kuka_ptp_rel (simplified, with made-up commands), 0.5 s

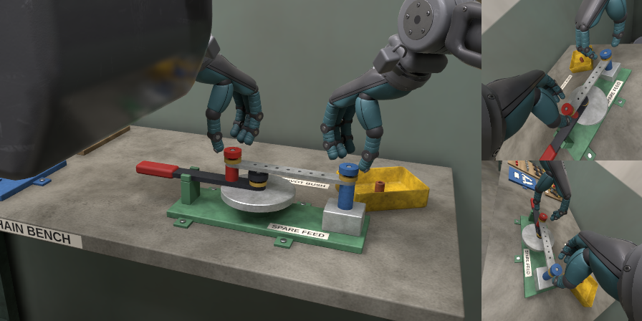R joints 24 60 -37 120 67 -59 -9, 458 -202 124, 0 0 -100, 61 79 0, 40, tips 15 19 124, 21 74 125, 4 74 125, -13 74 122. L joints 70 30 -91 115 36 -70 66, 458 -25 126, -1 1 -100, -89 45 1, 40, tips 15 -19 124, 21 -74 125, 4 -74 126, -13 -75 122. Torso joints 463. Base. Camera -218 -278 383, 87 31 -38, 34 -94 1

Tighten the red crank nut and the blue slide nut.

R: PTP_REL {A1 -0.82, A2 -0.44, A3 -0.55, A4 -0.93, A5 -0.78, A6 1.14, A7 -0.69}
R: GRIP(37.2)
R: SET_thumb({thumb_x -0.1, thumb_y 3.2, thumb_z 0.2})
R: SET_index({index_x 0.1, index_y -3.0, index_z 0.0})
R: SET_middle({middle_x 0.0, middle_y -3.2, middle_z 0.8})
R: SET_ring({ring_x 0.0, ring_y -3.1, ring_z 0.0})
L: PTP_REL {A1 0.00, A2 -0.03, A3 0.00, A4 -0.05, A5 0.00, A6 0.02, A7 -0.01}
